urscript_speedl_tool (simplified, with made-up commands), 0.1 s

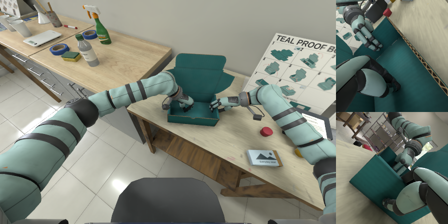R 220 477 330, -37 93 6, -91 -37 15, 4, tips 12 32 103, 17 49 104, 3 50 105. L 84 491 343, 0 100 1, -100 0 -6, 0, tips 9 -41 103, 15 -38 103, 4 -44 104. Base. Head 0 48. Camera 504, 0 83 56, 100 0 0

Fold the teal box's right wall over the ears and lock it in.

right: speedl(in_tool([-0.004, -0.005, 0.011, 0.00, 0.00, 0.00]), a=5)
right: rq_move(255)
right: set_thumb([0.000, 0.000, 0.000])
right: set_index([0.000, 0.000, 0.000])
right: set_middle([0.000, 0.000, 0.000])
left: speedl(in_tool([0.003, 0.003, -0.001, 0.00, 0.00, 0.00]), a=5)
left: rq_move(255)
left: set_thumb([0.000, 0.000, 0.000])
left: set_index([0.000, 0.000, 0.000])
left: set_middle([0.000, 0.000, 0.000])
set_base([0.000, 0.000, 0.00])
set_head([0.00, 0.00])
